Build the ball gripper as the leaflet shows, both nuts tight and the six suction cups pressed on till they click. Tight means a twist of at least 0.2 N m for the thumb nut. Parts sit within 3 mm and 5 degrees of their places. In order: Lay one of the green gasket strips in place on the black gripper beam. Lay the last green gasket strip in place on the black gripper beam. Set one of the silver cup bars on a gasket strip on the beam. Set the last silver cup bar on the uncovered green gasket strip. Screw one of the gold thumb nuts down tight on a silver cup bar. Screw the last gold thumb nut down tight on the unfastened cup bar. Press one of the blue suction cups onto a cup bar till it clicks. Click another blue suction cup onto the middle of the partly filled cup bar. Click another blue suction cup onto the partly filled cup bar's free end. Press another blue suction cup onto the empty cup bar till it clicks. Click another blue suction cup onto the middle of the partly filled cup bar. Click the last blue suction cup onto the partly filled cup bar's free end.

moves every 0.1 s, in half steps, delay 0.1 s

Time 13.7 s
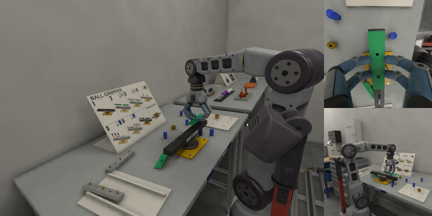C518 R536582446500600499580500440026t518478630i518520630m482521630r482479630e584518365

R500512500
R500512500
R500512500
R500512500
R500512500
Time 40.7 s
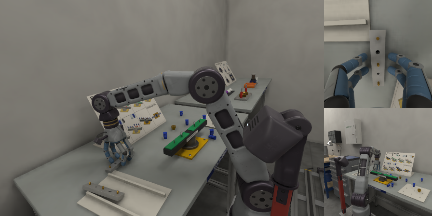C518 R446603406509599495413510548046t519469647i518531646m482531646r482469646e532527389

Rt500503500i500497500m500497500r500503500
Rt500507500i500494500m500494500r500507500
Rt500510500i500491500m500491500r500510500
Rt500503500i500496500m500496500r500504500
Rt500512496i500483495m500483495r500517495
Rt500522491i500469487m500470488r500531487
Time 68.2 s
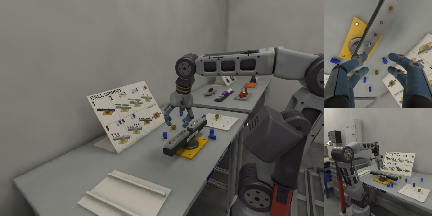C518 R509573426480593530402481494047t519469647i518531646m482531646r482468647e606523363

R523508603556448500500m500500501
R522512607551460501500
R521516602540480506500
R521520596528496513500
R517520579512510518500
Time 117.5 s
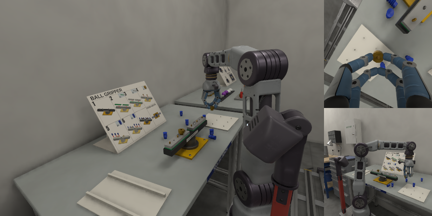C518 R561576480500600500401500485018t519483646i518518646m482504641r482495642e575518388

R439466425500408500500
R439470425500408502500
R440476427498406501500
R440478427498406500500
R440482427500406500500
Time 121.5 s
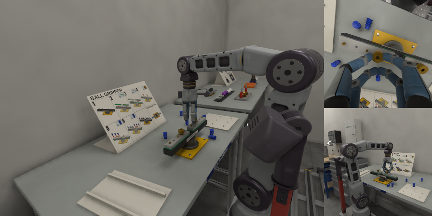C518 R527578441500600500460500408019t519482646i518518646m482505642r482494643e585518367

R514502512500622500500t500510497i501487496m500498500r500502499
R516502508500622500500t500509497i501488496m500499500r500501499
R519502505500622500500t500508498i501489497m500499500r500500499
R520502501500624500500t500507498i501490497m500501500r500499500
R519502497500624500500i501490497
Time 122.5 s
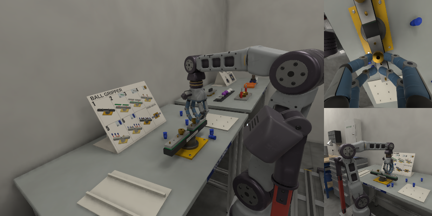C518 R535578442500600500446500584021t518482646i518519646m482509644r482490644e586519363

R502502482500622498500t500507498i501487496m500497499r500503499
R499502481500622498500t501508498i501486496m500496498r500504499
R494502482500622500500i501487496
R490502483500622500500t500507498m500499500r500501500
R487502486500624500500t500505498i501489497m500501500r500499500
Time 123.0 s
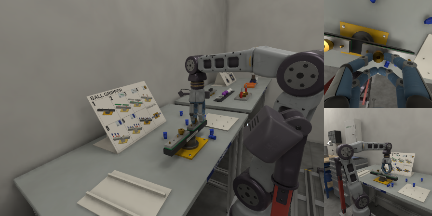C518 R535578437500600500549500587020t518483647i518519646m482506643r482492644e589520360

R485502488500624500500i501491498m500503501r500497501
R484502492500622500500t500504499i501493498m500504501r500496501
R483502496500622500500m500503501
R482502499500622500500t500505498i500491497m500501500r500499500
R481502503500622500500t500507498i500490497m500498499r500502499
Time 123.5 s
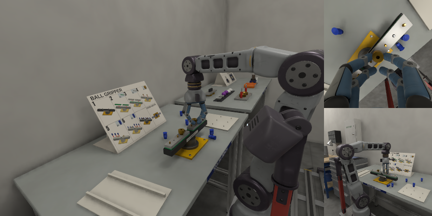C518 R531578435500600500600500498021t518482647i518519646m482510644r482489645e590520361

R483502508500614500500m500497499r500503499
R490502506500576500500t500509497i500488496m500495498r500505498
hold
Rt500508497m500499499r500502499
Ri500490497m500500501r500500501
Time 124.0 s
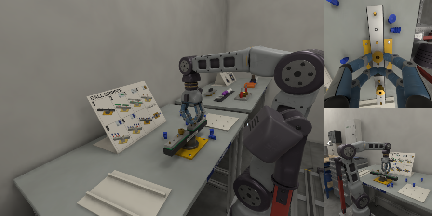C518 R528578436500600500578500437021t518482647i518518646m482507644r482492644e589519364

Rt500506498i500493498
Rt500502500i500497500m500499500r500500499
R500500498498498500500t500499500i500501500m500500499r500500499
R500500498498494500500
R502502499500486500500i500501500m500501500r500499500
R505500497500460502500t500499500i500501500m500502500r500498500
R509500496500430502500t500497500i500503500m500504500r500496500
R514500495500402500500t500495500i500505500m500510502r500491502
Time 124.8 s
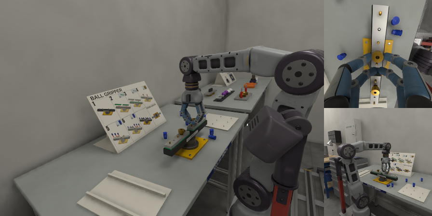C518 R529578435500600499589500453025t518479647i518520646m482508643r482491643e589519363

R517500496500388500500t500497500i500505500m500512503r500490503
R518500501500382500500t500500499i500502500m500510502r500491502
R517500504500380500500m500507501r500494501
R516500508500378500500t500501500i500499500m500504501r500496501
R515500512500378500500
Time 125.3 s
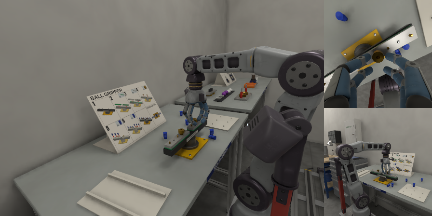C518 R533578435500600499587500549032t518477646i518524647m482521646r482479646e590520361

R513500516500380500500
R508500517500380500500
R504500517500380500500r500499500
R499500518500378500500
R498500518500378500500
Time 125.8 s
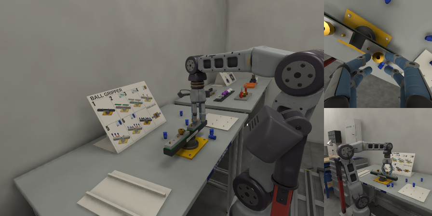C518 R535578439500600500499500600031t518477647i518524646m482523646r482477646e588519361

R494500517500380500500
R490500516500380500500
R486500513500378500500
R483500510500378500500
R482500506500380500500
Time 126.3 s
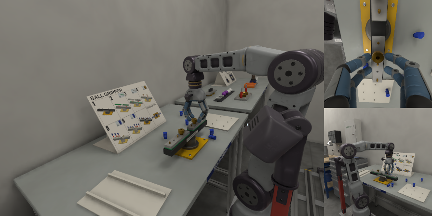C518 R533578443500600500412500547031t518477647i518524646m482523646r482477646e586519364

R481500501498380500500
R482500498498380500500
R483500494500380500500
R486500490500380502500
R486500488500378502500
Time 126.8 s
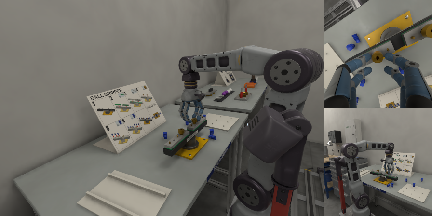C518 R528578443500600500416500446031t518477647i518524646m482523646r482477646e584518367

R489500485500378500500
R492500483500380500500
R496500483500380500500
R501500482500380500500
R504500483500388500500
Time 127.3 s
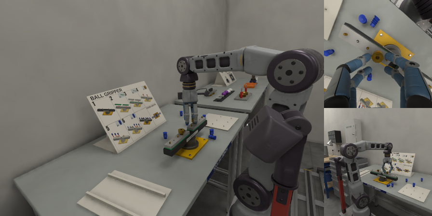C518 R526578439500600500508500400031t518477647i518524646m482523646r482477646e586518367

R503500488500426500500
hold
hold
hold
R500500502500504500500t500504500i500497500m500497500r500503500
R500500502500512500500t500506500i500495500m500495500r500505500
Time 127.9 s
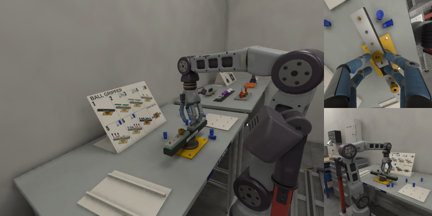C518 R527578437500600500549500413031t518477647i518524646m482523646r482477646e588519365

R499500506500540500500t500506500
R498500510500572500500t500501499i500495500m500495500r500505500
R498502514500598500500t500505498i500495499m500495499r500505499
R500500516500612500500t500513495i500485494m500486494r500514494
R504500517500620500500t501520492i500477489m500478489r500522489
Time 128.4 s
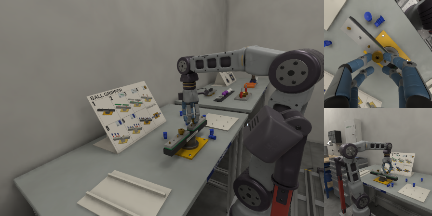C518 R526578439500600500506500400022t518480647i518518647m482516646r482483646e586519366

R508500517500622500500t501514495i500484494m500488495r500512495
R511500515500620500500i500484494r500505499
R514500512500620500500t500514494i500483493
R516500508500622500500r500505498
R517500504500622500500t500513495i500484494m500496498r500504498
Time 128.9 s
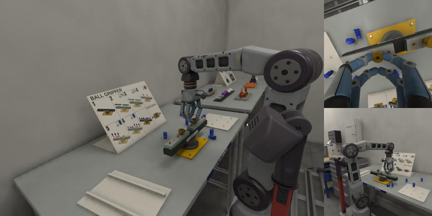C518 R528578443500600499416500446020t518482646i518518646m482506642r482494642e584518367

R518500501500620500500t500512496i500486495m500497499r500503499
R517500496500620500500t500511496m500498499r500502499
R517500492500620498500i500487495r500501499
R515500489500622498500t500510496i500488495m500499499
R514500485500622500500r500501500
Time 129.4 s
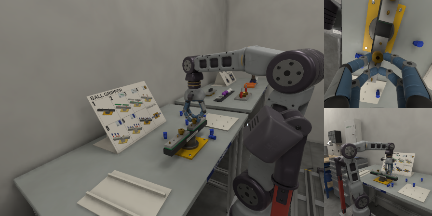C518 R533578444500600500412500548020t518482646i518518646m482506642r482493642e585519365

R510500484500622500500
R506500483500620500500t501511496i500485494m500497499r500503499
R502500482500620500500i500483494m500496499r500504498
R499500481500620500500m500496498
R494500482500620500500t500511496i500484494
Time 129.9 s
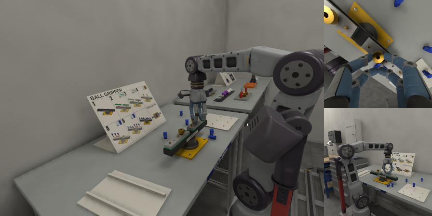C518 R535579440500600500500500600020t518483646i518518646m482506642r482493642e588519361

R492500483500620500500
R487500484500622500500
R485500488500622500500
R484500492500622500500
R483500496500620500500
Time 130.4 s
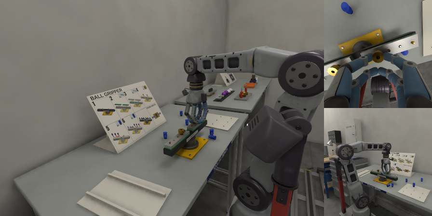C518 R533579436500600500587500548020t518483646i518519646m482506642r482493642e590520360

R482500499500620500500
R483500504500620500500
R484500506500614500500
R491500504500574500500m500498499r500502499
R498500501500530500500
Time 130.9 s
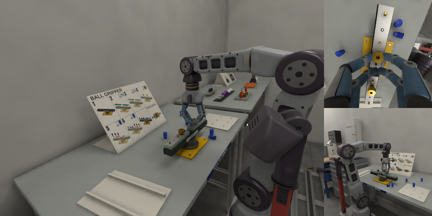C518 R528579436500600500586500449020t518482646i518518646m482506642r482493642e589519363

R500500500500506500500t500507498i500490497m500502501r500498501
Rt500509497i500488496m500501500r500499500
Rt500510496i500487495m500498499r500501499
Rt500506498i500492497m500500501r500499500
Rt500502499i500497499m500500501r500500501
R500500498500498500500t500499500i500501500m500501500
R500500498500494500500r500499500
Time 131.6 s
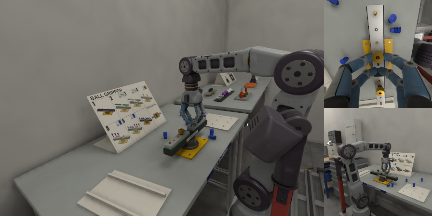C518 R528579436500600500578500438022t518481647i518519646m482507643r482492643e589519364

R502500499500488500500t500499500i500501500m500502500
R505500497500460500500i500501500m500502500r500498500
R510500494500430500500t500497500i500503500m500504500r500496500
R514500495500402500500t500496500i500504500m500504500r500496500
R517500498500388500500t500498500m500506501r500495501
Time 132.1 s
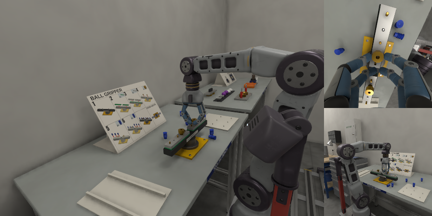C518 R529579435500600500595500469027t518478647i518521646m482510642r482489643e589519363

R518500501500382500500i500501500m500508503r500492502
R519500505500380500500m500509503r500492503
R516500508500378500500r500493503
R514500512500380500500m500505502r500495502
R511500513500380500500m500503501
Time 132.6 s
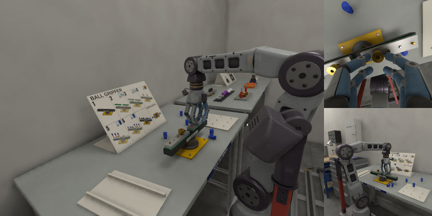C518 R534579436500600500574500567030t518477647i518523646m482521646r482479646e590520360

R508500517500380500500
R505500520500378500500
R499500518500378500500
R496500517500380500500
R494500517500380500500
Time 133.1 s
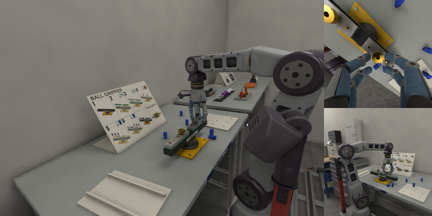C518 R535579440500600500477500597030t518477647i518523646m482523646r482477647e588519361

R490500516500380500500
R486500513500380500500
R483500508500378500500
R484500506500378500500
R483500502500380500500
